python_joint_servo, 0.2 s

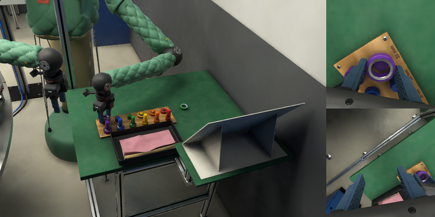R joints 86 15 -90 90 86 -89 -8, 776 136 1012, 0 0 -100, -99 12 0, 59. L joints 33 51 -45 116 58 -99 109, 652 297 829, 0 0 -100, -88 48 0, 50. Torso joints 725. Base. Camera 1693 437 1771, -76 10 -64, 7 99 7
right.servo_j([1.501, 0.253, -1.567, 1.568, 1.494, -1.547, -0.138])
right.gripper.move(0.059)
left.servo_j([0.571, 0.882, -0.783, 2.018, 1.012, -1.730, 1.911])
left.gripper.move(0.050)
torso.move(0.725)
base.move(0.000, 0.000, 0.000)

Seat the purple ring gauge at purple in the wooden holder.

left.servo_j([0.566, 0.881, -0.785, 2.014, 1.007, -1.723, 1.908])
left.gripper.move(0.040)
